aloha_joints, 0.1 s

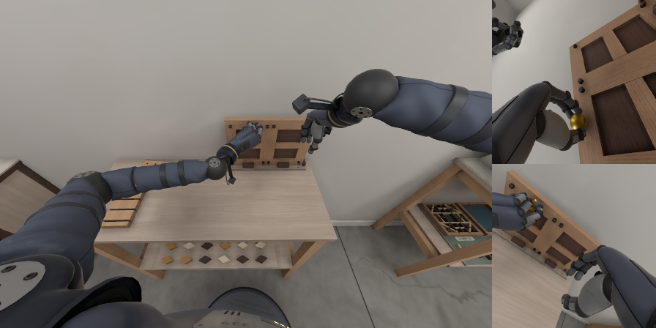R joints 103 39 -89 113 70 -77 65, 532 -86 302, 1 0 -100, 98 22 1, 32, tips 15 24 124, 24 70 125, 6 70 126, -10 40 66, -22 39 60. L joints 55 45 -77 110 -42 -40 27, 645 114 250, 98 21 -3, -21 94 -26, 20, tips 16 -28 125, 24 -64 126, 6 -63 125, -10 -43 56, -22 -42 51. Torso joints 766. Base. Head 12 47. Camera 128 17 617, 67 14 -73, 21 -98 0
[0.968, 0.782, -1.343, 1.920, -0.733, -0.706, 0.464, 0.21, 0.016, -0.028, 0.125, 0.024, -0.064, 0.126, 0.006, -0.063, 0.125, -0.010, -0.043, 0.056, -0.022, -0.042, 0.051, 1.806, 0.681, -1.560, 1.974, 1.219, -1.342, 1.126, 0.33, 0.015, 0.024, 0.124, 0.024, 0.070, 0.125, 0.006, 0.070, 0.126, -0.010, 0.040, 0.066, -0.022, 0.039, 0.060, 0.766, 0.000, 0.000, 0.000, 0.209, 0.821]

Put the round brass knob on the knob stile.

[1.278, 0.801, -1.594, 1.975, -0.232, -0.768, -0.060, 0.06, 0.017, -0.047, 0.119, 0.023, -0.052, 0.122, 0.006, -0.056, 0.122, -0.011, -0.043, 0.056, -0.021, -0.042, 0.051, 1.805, 0.681, -1.561, 1.974, 1.219, -1.341, 1.126, 0.33, 0.015, 0.024, 0.124, 0.024, 0.070, 0.125, 0.006, 0.070, 0.125, -0.010, 0.040, 0.066, -0.021, 0.039, 0.059, 0.766, 0.000, 0.000, 0.000, 0.211, 0.820]
